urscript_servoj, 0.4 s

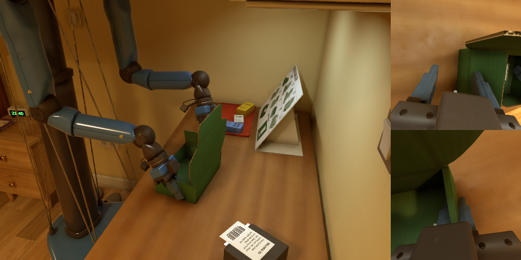R joints -17 -3 86 -14 -49 23, 519 -120 23, 58 -1 -81, 1 -100 1, 14. L joints 1 -1 99 18 -77 -3, 510 151 96, 36 -31 -88, -8 -95 30, 62. Torso joints 753. Base. Camera 900 -816 679, -38 80 -47, 90 43 0
servoj([-0.3026, -0.0590, 1.4982, -0.2400, -0.8581, 0.3941]) # right
rq_move(218) # right
servoj([0.0095, -0.0154, 1.7275, 0.3228, -1.3374, -0.0463]) # left
rq_move(88) # left
set_torso([0.753])
set_base([0.000, 0.000, 0.0000])

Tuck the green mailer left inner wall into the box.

servoj([-0.3101, -0.0572, 1.4498, -0.3033, -0.7876, 0.4522]) # right
rq_move(236) # right
servoj([-0.1664, -0.0435, 1.7020, 0.1960, -1.1364, 0.1022]) # left
set_torso([0.752])
set_base([0.000, 0.000, 0.0003])
